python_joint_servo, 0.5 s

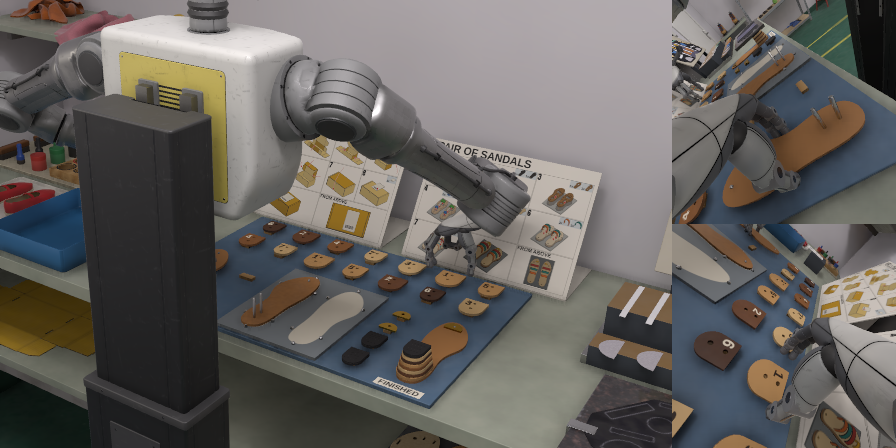R joints 43 33 -47 66 89 -64 -70, 658 -193 50, 0 0 -100, 1 100 0, 78, tips 11 4 134, 25 98 135, 6 98 135, -11 43 72. L joints 6 70 -52 119 82 -40 -61, 336 316 28, -1 0 -100, 0 100 0, 58, tips 12 -13 134, 26 -85 135, 7 -89 135, -11 -44 65. Torso joints 912. Base. Camera -1088 -947 989, 78 48 -41, 53 -85 3
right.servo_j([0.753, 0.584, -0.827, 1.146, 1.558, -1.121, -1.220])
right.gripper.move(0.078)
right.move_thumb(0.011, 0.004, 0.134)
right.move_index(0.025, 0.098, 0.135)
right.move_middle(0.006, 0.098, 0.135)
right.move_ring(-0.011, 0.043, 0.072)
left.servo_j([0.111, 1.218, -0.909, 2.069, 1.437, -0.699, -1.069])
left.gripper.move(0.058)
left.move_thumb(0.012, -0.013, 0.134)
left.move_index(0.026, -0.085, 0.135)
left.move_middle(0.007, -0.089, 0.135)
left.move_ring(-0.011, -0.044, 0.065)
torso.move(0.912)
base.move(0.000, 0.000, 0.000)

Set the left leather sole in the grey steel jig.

right.servo_j([0.754, 0.584, -0.827, 1.145, 1.559, -1.122, -1.220])
right.move_ring(-0.011, 0.043, 0.071)
left.servo_j([0.131, 1.256, -0.882, 2.267, 1.297, -0.752, -0.815])
left.gripper.move(0.043)
left.move_thumb(0.015, -0.050, 0.126)
left.move_index(0.024, -0.065, 0.132)
left.move_middle(0.006, -0.071, 0.131)
left.move_ring(-0.011, -0.046, 0.060)
